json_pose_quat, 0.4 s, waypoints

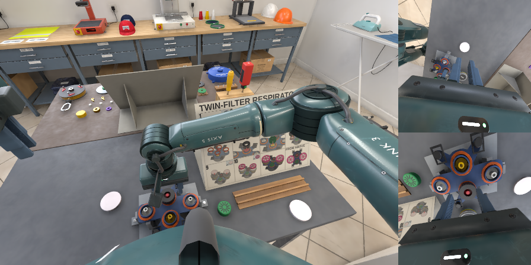R 345 86 101, 0 1 -100, -22 97 1, 53. L 325 332 318, 0 0 -100, 91 42 0, 17. Base. Head 0 45. Camera 111 1 569, 71 0 -70, 0 -100 0
{"right": {"position": [0.345, 0.086, 0.101], "rotation": [0.002, -0.112, 0.994, 0.003], "gripper": 0.053}, "left": {"position": [0.325, 0.332, 0.318], "rotation": [0.000, 0.540, 0.842, 0.002], "gripper": 0.017}, "base": [0.000, 0.000, 0.000], "head": [0.000, 0.780]}

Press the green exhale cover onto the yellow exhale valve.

{"right": {"position": [0.335, -0.046, 0.093], "rotation": [-0.001, 0.121, 0.993, 0.005], "gripper": 0.058}}
